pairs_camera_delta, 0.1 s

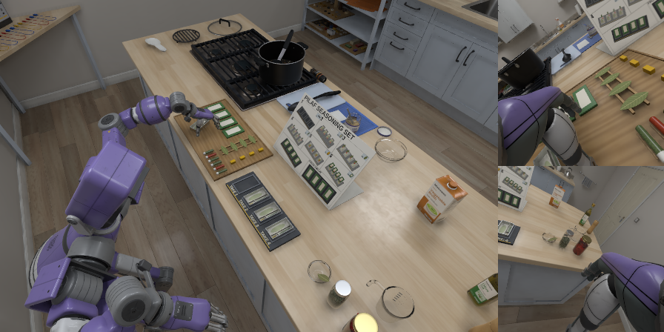R -121 368 718, 1 66 75, 100 0 -1, 96, tips 15 -12 123, 21 106 124, 4 106 125, -13 107 122. L -197 -172 1444, 2 66 75, -86 39 -32, 91, tips 15 6 124, 21 -100 125, 4 -100 125, -13 -101 122. Base. Camera 1953, 0 -66 -75

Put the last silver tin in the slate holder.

R: position x=+0 y=+0 z=+0 | L: position x=-12 y=-16 z=+14 rotation rx=+0.0 ry=-2.6 rz=-3.0 grip=+4 thumb thumb_x=+0 thumb_y=+6 thumb_z=-2 index index_x=+0 index_y=-6 index_z=-1 middle middle_x=+0 middle_y=-7 middle_z=+0 ring ring_x=+0 ring_y=-6 ring_z=+0 | base forward=+0 left=+0 turn_left=+0.0
